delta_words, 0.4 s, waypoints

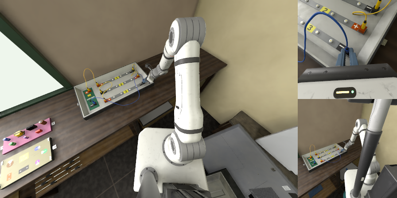R -40 649 596, -61 77 21, 33 0 94, 11. Camera 685, 0 85 53, 100 0 0

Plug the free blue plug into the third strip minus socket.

R up 1 tipaway 0 open 12
